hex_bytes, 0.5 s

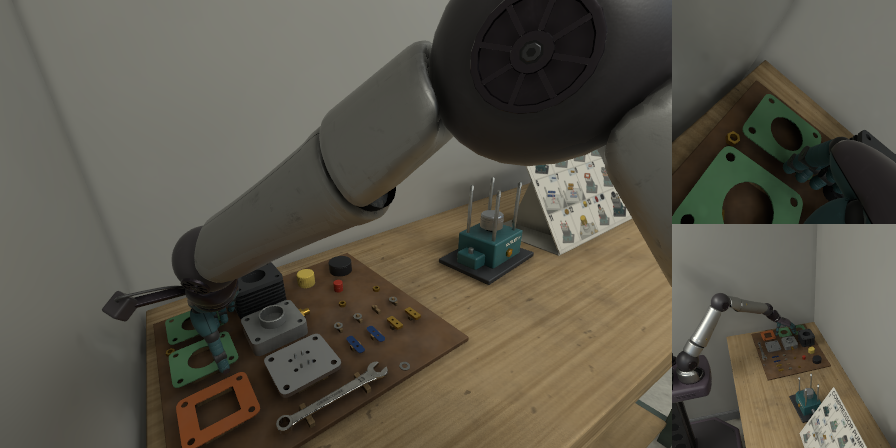R -234 379 419, 0 100 0, -51 0 86, 96, tips 15 -9 124, 21 103 125, 4 104 125, -12 104 122, -28 102 103. Base. Camera 417, -3 40 92, 100 9 0

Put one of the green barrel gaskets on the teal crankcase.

7FB803853800800800000800800800800800800800800800800800800800800800800800800
